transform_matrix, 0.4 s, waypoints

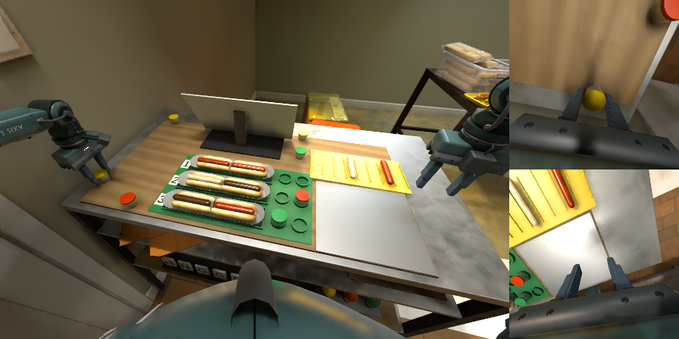R 400 -401 148, -1 0 -100, -38 -92 0, 48. L 542 480 38, 1 0 -100, -98 22 -1, 39. Base. Head 0 44. Camera 111 0 477, 72 0 -70, 0 -100 0
right matrix: 0.923 -0.385 -0.006 0.400 -0.385 -0.923 -0.001 -0.401 -0.006 0.003 -1.000 0.148; gripper: 0.048
left matrix: -0.218 -0.976 0.007 0.542 -0.976 0.218 0.000 0.480 -0.002 -0.007 -1.000 0.038; gripper: 0.039
base: 0.000 0.000 0.000
head: 0.000 0.769

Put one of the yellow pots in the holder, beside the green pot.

left matrix: -0.218 -0.976 0.006 0.541 -0.976 0.218 0.001 0.476 -0.002 -0.005 -1.000 0.059; gripper: 0.038
head: -0.002 0.769
